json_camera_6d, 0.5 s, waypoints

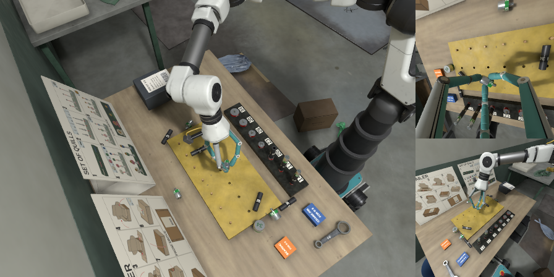R 59 87 902, 24 70 68, 13 -71 69, 18, tips 0 -14 198, 14 8 199, -13 8 199. Base. Camera 946, -4 -49 -87
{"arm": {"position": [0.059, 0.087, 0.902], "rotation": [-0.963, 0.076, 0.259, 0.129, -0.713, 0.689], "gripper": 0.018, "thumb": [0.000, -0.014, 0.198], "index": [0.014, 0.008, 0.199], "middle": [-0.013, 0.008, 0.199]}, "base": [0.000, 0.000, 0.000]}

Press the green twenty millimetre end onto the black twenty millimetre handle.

{"arm": {"position": [0.134, 0.027, 0.870], "rotation": [-0.818, 0.540, -0.201, -0.220, 0.030, 0.975], "gripper": 0.003, "thumb": [0.000, -0.007, 0.196], "index": [-0.001, 0.001, 0.194], "middle": [0.000, 0.003, 0.194]}, "base": [0.000, 0.000, 0.000]}
